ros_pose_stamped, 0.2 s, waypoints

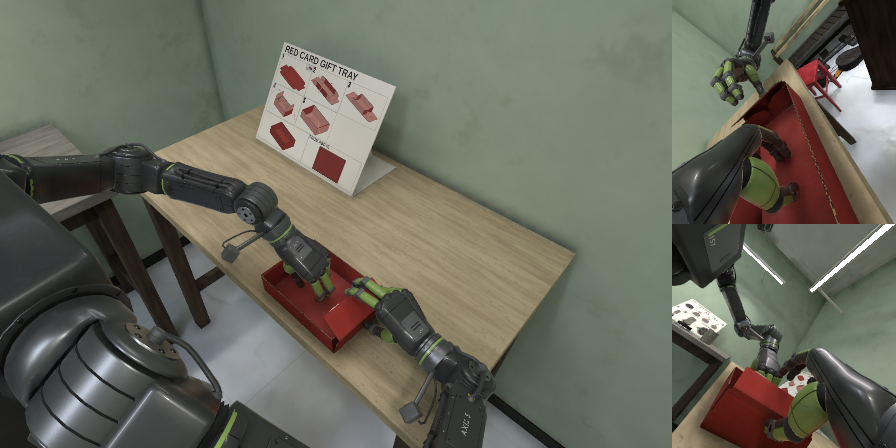R 412 -225 900, 13 85 -51, 8 51 86, 64, tips 15 6 124, 23 84 125, 6 84 125, -10 41 66, -22 39 59. L 421 -91 837, 15 -1 -99, -5 100 -2, 36, tips 15 -21 124, 24 -72 125, 6 -72 125, -10 -40 66, -21 -39 59. Base. Camera 36 -467 1538, 56 45 -69, 62 -78 0
right_pose: {position: {x: 0.4118, y: -0.2251, z: 0.9001}, orientation: {x: 0.066, y: 0.867, z: 0.492, w: 0.037}}
right_gripper: {position: 0.0635}
right_thumb: {thumb_x: 0.0150, thumb_y: 0.0056, thumb_z: 0.1240}
right_index: {index_x: 0.0234, index_y: 0.0841, index_z: 0.1254}
right_middle: {middle_x: 0.0061, middle_y: 0.0842, middle_z: 0.1249}
right_ring: {ring_x: -0.0097, ring_y: 0.0406, ring_z: 0.0656}
right_little: {little_x: -0.0215, little_y: 0.0390, little_z: 0.0592}
left_pose: {position: {x: 0.4208, y: -0.0909, z: 0.8372}, orientation: {x: -0.025, y: 0.997, z: -0.006, w: 0.077}}
left_gripper: {position: 0.0362}
left_thumb: {thumb_x: 0.0155, thumb_y: -0.0209, thumb_z: 0.1238}
left_index: {index_x: 0.0237, index_y: -0.0720, index_z: 0.1248}
left_middle: {middle_x: 0.0061, middle_y: -0.0722, middle_z: 0.1250}
left_ring: {ring_x: -0.0099, ring_y: -0.0402, ring_z: 0.0664}
left_little: {little_x: -0.0213, little_y: -0.0392, little_z: 0.0592}
base: {forward: 0.0000, left: 0.0000, turn_left: 0.000}

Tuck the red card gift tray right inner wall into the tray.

right_pose: {position: {x: 0.4119, y: -0.2251, z: 0.8974}, orientation: {x: 0.067, y: 0.872, z: 0.484, w: 0.036}}
right_gripper: {position: 0.0516}
right_thumb: {thumb_x: 0.0149, thumb_y: 0.0150, thumb_z: 0.1240}
right_index: {index_x: 0.0234, index_y: 0.0807, index_z: 0.1254}
right_middle: {middle_x: 0.0061, middle_y: 0.0803, middle_z: 0.1249}
right_ring: {ring_x: -0.0097, ring_y: 0.0406, ring_z: 0.0642}
right_little: {little_x: -0.0214, little_y: 0.0389, little_z: 0.0581}
left_pose: {position: {x: 0.4191, y: -0.0887, z: 0.8219}, orientation: {x: -0.024, y: 0.997, z: 0.012, w: 0.076}}
left_gripper: {position: 0.0461}
left_thumb: {thumb_x: 0.0155, thumb_y: -0.0209, thumb_z: 0.1248}
left_index: {index_x: 0.0257, index_y: -0.0920, index_z: 0.1268}
left_middle: {middle_x: 0.0060, middle_y: -0.0727, middle_z: 0.1252}
left_ring: {ring_x: -0.0106, ring_y: -0.0402, ring_z: 0.0660}
left_little: {little_x: -0.0210, little_y: -0.0392, little_z: 0.0592}
base: {forward: 0.0000, left: 0.0001, turn_left: 0.000}
